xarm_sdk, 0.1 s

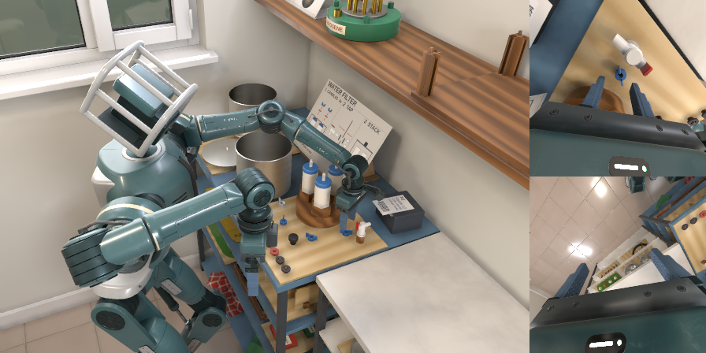R 347 -333 350, 0 0 -100, 0 100 0, 110. L 604 159 64, -1 1 -100, -58 -82 0, 45. Base. Camera 407 -1049 1108, -5 81 -59, 100 6 0
right.set_servo_cartesian([346.9, -333.5, 350.0, 180.0, 0.0, 180.0])
right.set_gripper_position(850)
left.set_servo_cartesian([604.4, 159.5, 64.2, -179.8, 0.8, -35.2])
left.set_gripper_position(347)
base.move(0.0, 0.0, 0.0)

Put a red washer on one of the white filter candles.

right.set_servo_cartesian([346.6, -333.2, 350.2, 180.0, 0.0, 179.9])
left.set_servo_cartesian([604.5, 159.7, 59.9, -179.6, 0.5, -35.3])
